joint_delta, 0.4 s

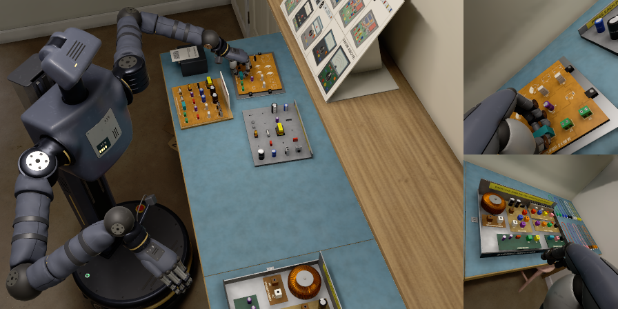R joints 68 57 -46 113 -119 92 -136, 542 -281 224, 0 0 -100, 100 0 0, 96, tips 15 -12 123, 21 106 124, 4 106 125, -13 107 122, -28 104 102. L joints 93 132 -111 107 65 -35 26, 224 672 34, 4 3 -100, -79 -62 -5, 6, tips 14 -36 123, 24 -57 124, 5 -57 124, -10 -43 56, -22 -41 51. Torso joints 633. Base. Camera 1069 -730 1486, -35 53 -77, 87 49 -6

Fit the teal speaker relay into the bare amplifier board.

R499497497500495500502500 L521498481493497489493494t504471487i497513494m500513494r500501500l500500500 T503 B500500500
